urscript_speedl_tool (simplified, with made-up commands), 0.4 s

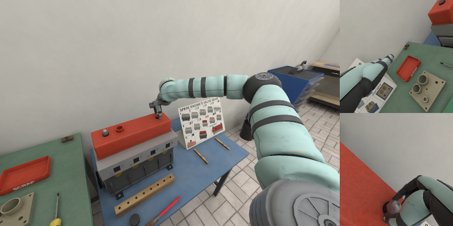R -43 379 537, 1 100 0, -45 1 89, 15, tips 12 20 104, 13 59 105, 5 36 62. L -489 315 61, 0 100 -1, 36 -1 -93, 25, tips 46 -87 63, 22 -120 81, 4 -129 86. Base. Head -34 30. Camera 1422, 3 56 83, 100 -5 0

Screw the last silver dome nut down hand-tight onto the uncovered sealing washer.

right: speedl(in_tool([-0.002, 0.001, -0.001, 0.00, -0.02, -1.97]), a=5)
right: rq_move(219)
right: set_thumb([0.000, 0.008, 0.000])
right: set_index([0.000, -0.012, 0.000])
right: set_middle([0.000, 0.000, 0.000])
left: speedl(in_tool([0.000, -0.001, 0.000, 0.00, 0.00, 0.00]), a=5)
left: rq_move(178)
left: set_thumb([0.000, 0.000, 0.000])
left: set_index([0.000, 0.000, 0.000])
left: set_middle([0.000, 0.000, 0.000])
set_base([0.000, 0.000, 0.000])
set_head([0.00, 0.00])
